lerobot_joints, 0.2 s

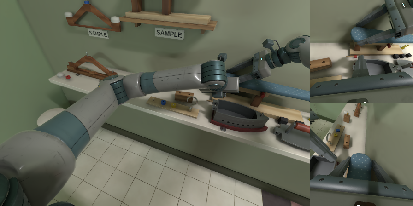R joints 95 22 -95 51 -47 60 105, 840 -53 956, 18 71 -69, 98 -3 21, 85. L joints 75 18 -70 104 39 -82 82, 731 -46 927, 68 -27 -68, -7 -95 31, 0. Torso joints 588. Base. Camera 134 33 1322, 70 30 -65, 39 -92 0
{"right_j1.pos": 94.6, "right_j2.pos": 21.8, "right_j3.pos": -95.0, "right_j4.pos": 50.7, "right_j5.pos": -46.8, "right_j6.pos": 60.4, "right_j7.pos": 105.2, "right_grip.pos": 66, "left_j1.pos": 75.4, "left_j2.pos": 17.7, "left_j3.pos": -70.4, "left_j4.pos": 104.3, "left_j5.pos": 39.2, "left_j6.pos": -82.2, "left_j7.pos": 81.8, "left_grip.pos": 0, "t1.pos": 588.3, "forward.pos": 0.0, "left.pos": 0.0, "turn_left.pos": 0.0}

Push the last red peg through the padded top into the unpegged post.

{"right_j1.pos": 94.3, "right_j2.pos": 21.4, "right_j3.pos": -95.2, "right_j4.pos": 50.0, "right_j5.pos": -46.6, "right_j6.pos": 61.5, "right_j7.pos": 105.1, "right_grip.pos": 58, "left_j1.pos": 75.5, "left_j2.pos": 17.5, "left_j3.pos": -70.5, "left_j4.pos": 103.0, "left_j5.pos": 38.9, "left_j6.pos": -81.4, "left_j7.pos": 80.9, "left_grip.pos": 0, "t1.pos": 588.0, "forward.pos": 0.0, "left.pos": -0.1, "turn_left.pos": 0.0}
